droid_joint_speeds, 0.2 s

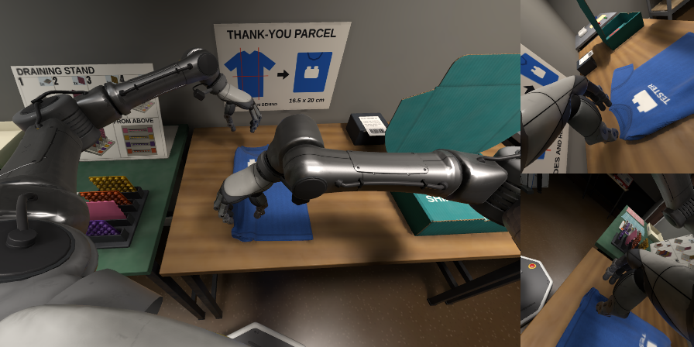R joints 77 22 -73 123 80 -58 -1, 367 170 913, 1 -1 -100, -42 91 -1, 47, tips 13 19 134, 25 82 135, 6 83 135, -11 83 131. L joints 51 65 -42 95 99 -65 -32, 674 316 914, 1 -1 -100, -43 90 -1, 47, tips 13 -19 134, 25 -82 135, 7 -83 135, -12 -83 131. Torso joints 670. Base. Head 22 48. Camera 129 32 1367, 62 25 -75, 37 -93 0

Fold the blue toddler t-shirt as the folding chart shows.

[0.03, 0.19, 0.12, 0.12, 0.18, -0.02, -0.07, 0.53, -0.001, -0.006, 0.000, 0.000, 0.006, 0.000, 0.000, 0.000, 0.000, 0.000, 0.001, 0.000, 0.16, -0.09, -0.04, 0.00, -0.07, -0.09, 0.18, 0.52, -0.005, 0.009, -0.002, 0.000, -0.001, 0.000, 0.000, -0.001, 0.000, 0.000, -0.006, 0.000, 0.000, 0.000, 0.000, 0.00, 0.00, 0.00]
